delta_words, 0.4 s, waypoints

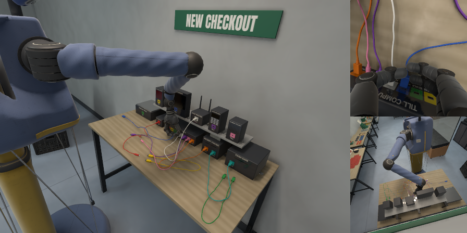R 34 751 1179, 17 98 -10, -80 20 57, 0, tips 0 -14 159, 15 4 160, -15 13 161. Base. Camera 787, 3 45 89, 100 -6 0

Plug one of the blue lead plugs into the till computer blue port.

R right 1 away 2 tipaway 0 open 1t500503498i500499499m500495498 B500500500
